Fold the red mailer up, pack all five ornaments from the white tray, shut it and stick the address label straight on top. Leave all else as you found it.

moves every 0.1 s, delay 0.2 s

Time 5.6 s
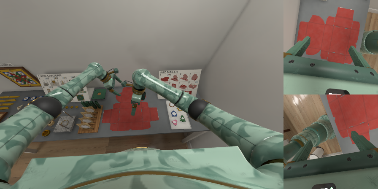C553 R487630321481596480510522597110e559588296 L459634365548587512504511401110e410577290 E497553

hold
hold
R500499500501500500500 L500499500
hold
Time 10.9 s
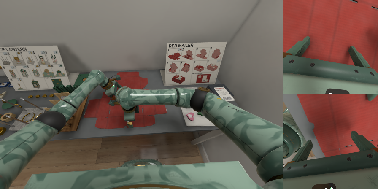C553 R483632306500600505495495600110e556576300 L463638351550586503506500400110e413587280 E497553

hold
R505502500 L506505499
R510503499 L512505500
R513504500 L517505500
R513504500 L518505500
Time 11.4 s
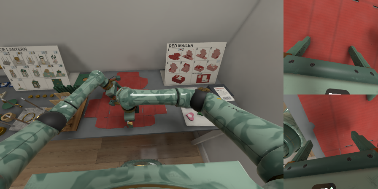C553 R484633307500600505495495600110e557576301 L464639351550586504506501400110e413587280 E497553

R513504500 L518505499
R513504500500499500500 L518504499
R513504500 L518504499
R513504499 L518504500
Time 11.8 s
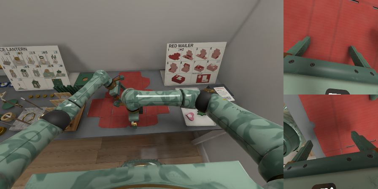C553 R489634306500600506495494600110e562577300 L470639352550587504506500400110e417587282 E497553

R513504499 L518504499
R512504500 L516504499
R508503500 L511504499
L506504499
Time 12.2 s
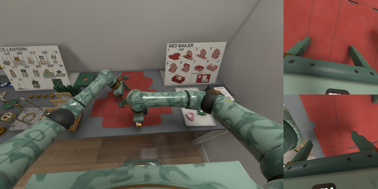C553 R494636306500600506494494600110e567578299 L476639352550587503506500400110e421587283 E497553

hold
hold
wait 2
R498507501 L502505499
R496514501 L502506499
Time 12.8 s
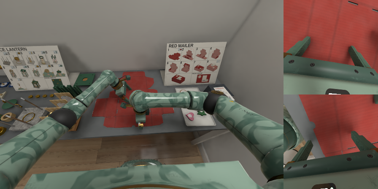C553 R496637306500600505494495600110e569578299 L478639352550587503506500400110e422587284 E497553

R497516501 L501507499
R499513500 L501508499
hold
R500505500500501500500
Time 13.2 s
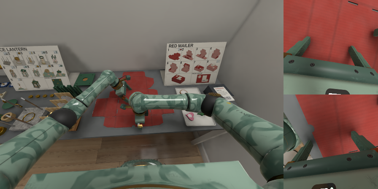C553 R495641306500600505494495600110e567580298 L478639352550586503506500400110e422587284 E497553

hold
hold
R500503504 L502509498
R500502507 L502509497
